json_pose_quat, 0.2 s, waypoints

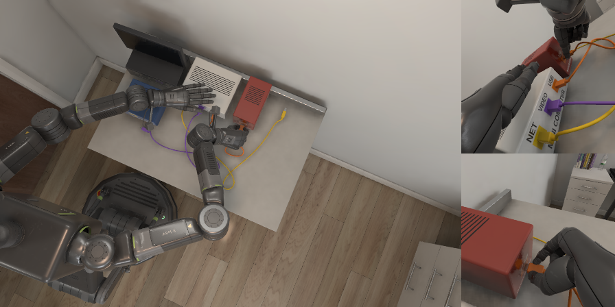R 561 -459 52, 53 -6 -85, -6 -100 3, 3, tips 14 34 124, 16 59 126, 6 45 62, -10 43 56, -22 42 51. L 581 -249 69, 26 -34 -90, -38 83 -42, 29, tips 55 -104 75, 26 -143 97, 4 -153 102, -18 -145 97, -40 -123 85. Base. Camera 271 -523 1363, 14 5 -99, 35 -94 0
{"right": {"position": [0.561, -0.459, 0.052], "rotation": [0.025, 0.961, -0.025, 0.275], "gripper": 0.003, "thumb": [0.014, 0.034, 0.124], "index": [0.016, 0.059, 0.126], "middle": [0.006, 0.045, 0.062], "ring": [-0.010, 0.043, 0.056], "little": [-0.022, 0.042, 0.051]}, "left": {"position": [0.581, -0.249, 0.069], "rotation": [0.091, -0.217, 0.951, -0.198], "gripper": 0.029, "thumb": [0.055, -0.104, 0.075], "index": [0.026, -0.143, 0.097], "middle": [0.004, -0.153, 0.102], "ring": [-0.018, -0.145, 0.097], "little": [-0.040, -0.123, 0.085]}, "base": [0.000, 0.000, 0.000]}

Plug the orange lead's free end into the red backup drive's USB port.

{"right": {"position": [0.564, -0.458, 0.051], "rotation": [0.017, 0.954, -0.032, 0.298], "gripper": 0.000, "thumb": [0.023, 0.070, 0.106], "index": [0.024, 0.022, 0.105], "middle": [0.006, 0.045, 0.063]}, "left": {"position": [0.582, -0.249, 0.069], "rotation": [0.091, -0.217, 0.952, -0.198], "gripper": 0.030, "thumb": [0.055, -0.103, 0.075], "middle": [0.004, -0.154, 0.102], "ring": [-0.018, -0.145, 0.098]}}
